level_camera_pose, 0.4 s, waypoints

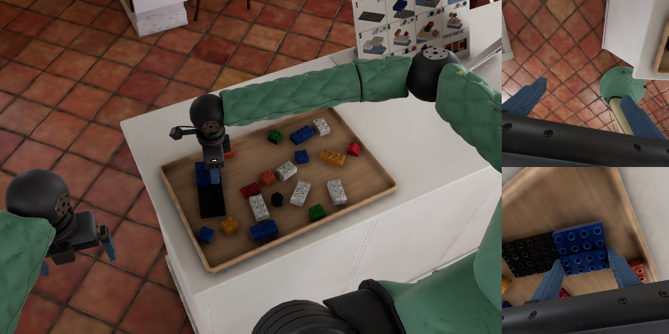R -88 997 744, 0 100 0, -16 0 99, 62. L -309 803 387, 0 100 0, 97 0 26, 110. Base. Camera 1033, 1 80 60, 100 -1 0
R478749436500600500484500599062 L423701347500600500597500526110 B500500500

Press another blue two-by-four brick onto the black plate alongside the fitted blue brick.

R478753436500600500484500599052
